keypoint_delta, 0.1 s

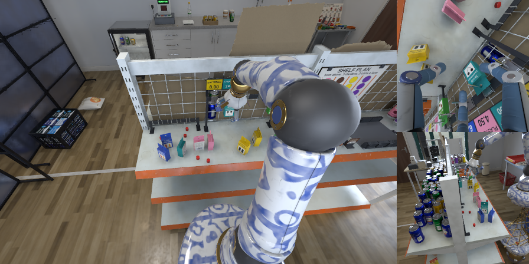R 149 470 568, 1 93 38, -13 -37 92, 73, tips 0 -45 147, 38 22 147, -39 23 147. Base. Camera 682, 0 73 68, 100 0 0

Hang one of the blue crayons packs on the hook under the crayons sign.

R472474459514498501494507491t500500500i500500499m500500500 B500500500
